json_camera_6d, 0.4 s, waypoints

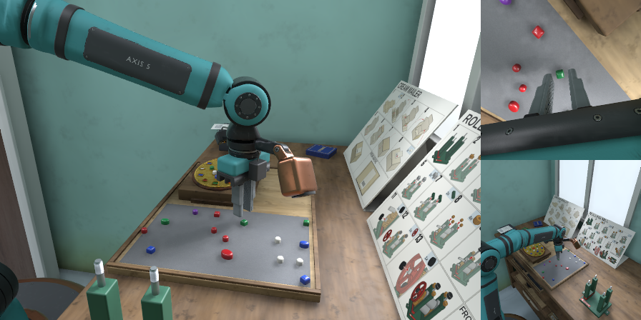R 6 100 695, -2 94 35, 66 -25 71, 22. Camera 389, 1 -94 -35
{"arm": {"position": [0.006, 0.100, 0.695], "rotation": [-0.751, -0.247, 0.613, 0.660, -0.253, 0.707], "gripper": 0.022}}

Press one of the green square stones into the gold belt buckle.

{"arm": {"position": [0.008, 0.108, 0.692], "rotation": [-0.748, -0.243, 0.617, 0.663, -0.250, 0.706], "gripper": 0.022}}
